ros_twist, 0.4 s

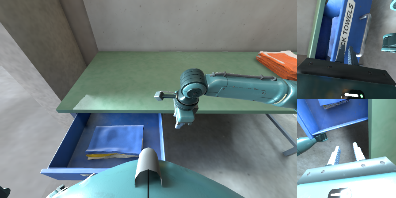R 380 -117 893, 13 0 -99, 99 -2 13, 40. L 198 228 740, 74 -48 -46, -53 0 -85, 12. Base. Head 0 45. Camera 110 0 1286, 71 0 -71, 0 -100 0

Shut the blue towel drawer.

right_twist: {linear: {x: 0.000, y: 0.000, z: 0.000}, angular: {x: 0.00, y: 0.00, z: 0.00}}
right_gripper: {position: 0.040}
left_twist: {linear: {x: 0.057, y: -0.001, z: 0.000}, angular: {x: 0.00, y: 0.00, z: 0.00}}
left_gripper: {position: 0.012}
cmd_vel: {linear: {x: 0.000, y: 0.000}, angular: {z: 0.000}}
head: {pan: 0.00, tilt: 0.00}
